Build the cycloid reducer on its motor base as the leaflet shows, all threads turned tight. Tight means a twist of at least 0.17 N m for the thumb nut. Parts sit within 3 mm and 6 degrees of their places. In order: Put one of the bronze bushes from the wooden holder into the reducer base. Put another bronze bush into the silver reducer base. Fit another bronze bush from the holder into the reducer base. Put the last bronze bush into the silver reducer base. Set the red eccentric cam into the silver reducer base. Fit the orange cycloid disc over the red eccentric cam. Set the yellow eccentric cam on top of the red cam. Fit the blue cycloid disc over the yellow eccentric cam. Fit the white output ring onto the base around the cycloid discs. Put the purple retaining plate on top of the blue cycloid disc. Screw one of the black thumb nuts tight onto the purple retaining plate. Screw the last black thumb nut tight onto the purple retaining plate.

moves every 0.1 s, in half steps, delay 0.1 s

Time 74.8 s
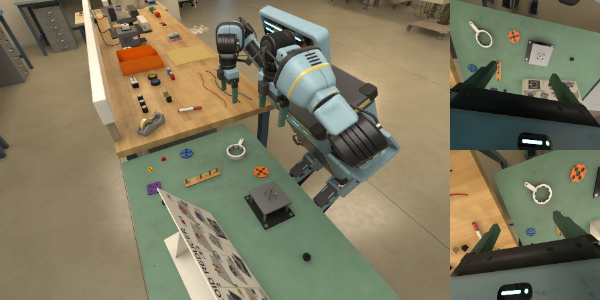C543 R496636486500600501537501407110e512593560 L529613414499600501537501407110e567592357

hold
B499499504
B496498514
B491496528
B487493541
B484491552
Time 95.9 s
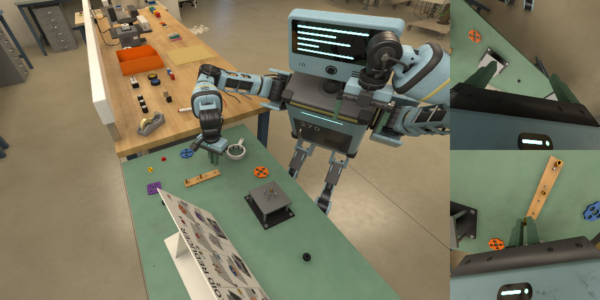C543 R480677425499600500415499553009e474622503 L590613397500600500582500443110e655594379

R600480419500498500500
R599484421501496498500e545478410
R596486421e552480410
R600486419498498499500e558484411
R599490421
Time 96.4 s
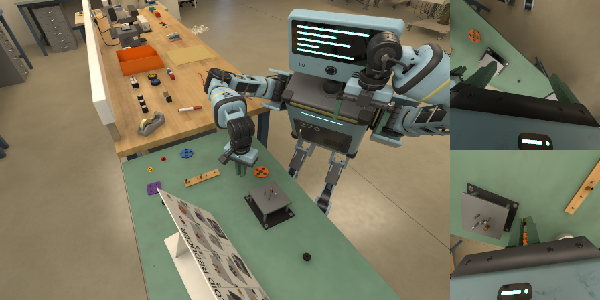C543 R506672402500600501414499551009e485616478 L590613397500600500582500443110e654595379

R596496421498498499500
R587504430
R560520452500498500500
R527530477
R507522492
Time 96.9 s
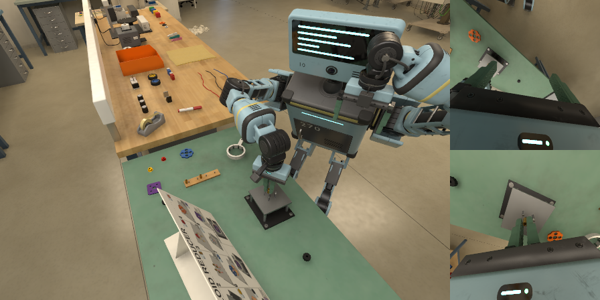C543 R527674385500600501413499549009e501616457 L590613397500600500582500443110e655594379

hold
hold
R500500500
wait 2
R499502502
R500506500
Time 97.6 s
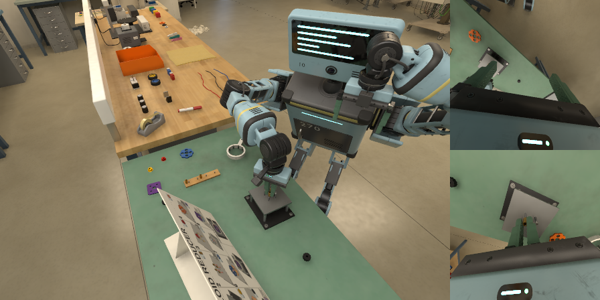C543 R527676384500600500413500550009e501618456 L590613397500600500582500443110e655594379

R498508499
R498510499
R500510500
R500512500
R500512500
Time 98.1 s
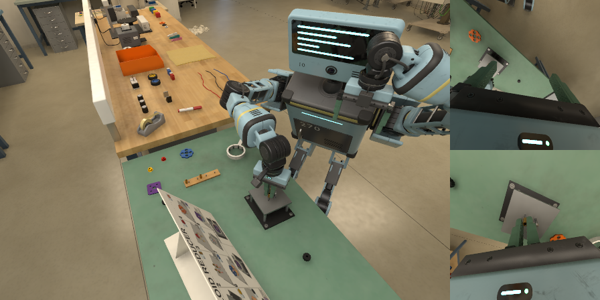C543 R527678384500600500413500549009e501619456 L590613397500600500582500443110e655594379

R500510500
R500510500
R500510500
R500510500
R500510500
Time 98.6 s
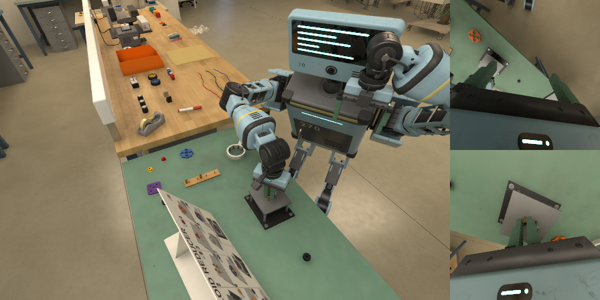C543 R527681384500600500413500549009e501620456 L590613397500600500582500443110e655594379

R500510500
R500510500
R500508500
hold
hold
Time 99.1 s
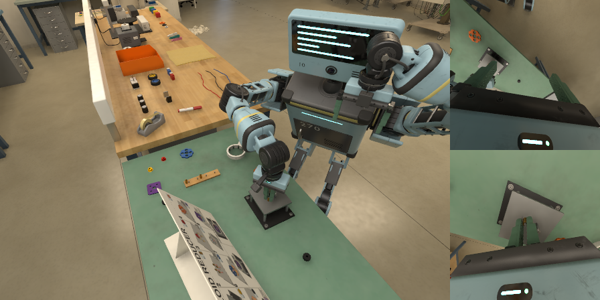C543 R527683384500600500413500550009e500621456 L590613397500600500582500443110e655594379

R500504500500500500510
R500504500500500500508
R500502500
hold
R500486500
R500466500
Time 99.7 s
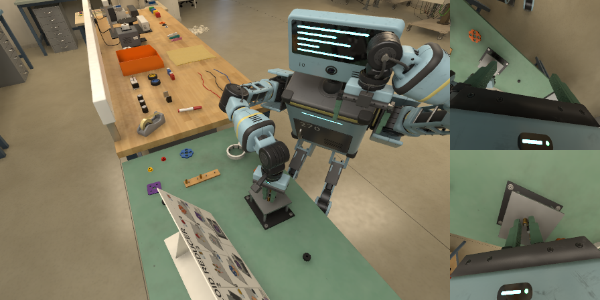C543 R527684384500600500413500550017e500621456 L590613397500600500582500443110e655594379

R495442504500500500509
R488418509e505456519
R463428525500498500500
R428462544
R406500559500498500500
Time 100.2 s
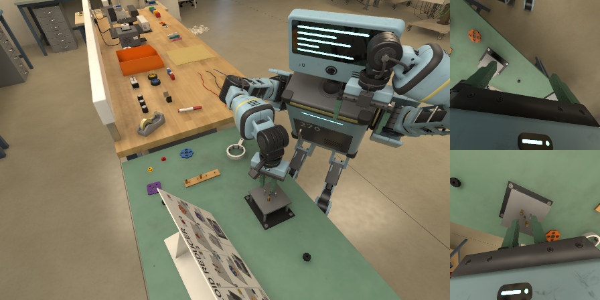C543 R523668387500600500413500549026e500614460 L590613397500600500582500443110e655595379

R399518564
R401528563500498500500
R405530561
R403530560500498500500e456518569
R403530560500496500500
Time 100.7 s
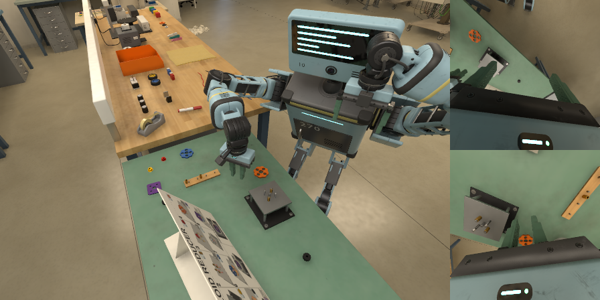C543 R497672404500600500412500548026e483617480 L590613397500600500582500443110e655595379

R402530562
R403530560502498501500
R406534559502498501500
R411540555e481522554
R431540543500498500500
